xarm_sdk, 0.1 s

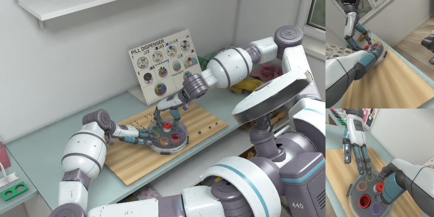R 672 -45 106, 0 -2 -100, 90 43 -1, 37, tips 21 29 153, 33 87 155, 9 87 154. L 683 156 52, 1 -5 -100, 10 99 -5, 35, tips 72 -128 92, 37 -177 119, 6 -189 126. Base. Camera -297 808 1147, 61 -52 -59, -65 -76 0
right.set_servo_cartesian([671.5, -45.4, 105.7, -179.6, 0.9, 115.2])
right.set_gripper_position(268)
right.move_thumb(21.3, 29.0, 153.3)
right.move_index(33.4, 86.8, 154.5)
right.move_middle(9.0, 86.9, 154.3)
left.set_servo_cartesian([683.2, 155.6, 51.9, -176.9, 1.0, 174.6])
left.set_gripper_position(251)
left.move_thumb(72.0, -128.0, 91.6)
left.move_index(37.4, -177.5, 119.3)
left.move_middle(6.4, -189.4, 126.0)
base.move(0.0, 0.0, 0.0)

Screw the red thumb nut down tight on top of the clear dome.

right.set_servo_cartesian([673.2, -46.2, 105.3, -179.7, -0.2, 133.1])
right.set_gripper_position(266)
right.move_thumb(21.4, 28.8, 153.3)
right.move_index(33.4, 87.0, 154.4)
right.move_middle(9.0, 87.4, 154.5)
left.set_servo_cartesian([683.2, 157.5, 44.3, -180.1, 0.4, 174.4])
left.set_gripper_position(147)
left.move_index(38.0, -176.9, 119.6)
left.move_middle(6.4, -175.8, 139.3)
base.move(0.1, 0.1, 0.0)
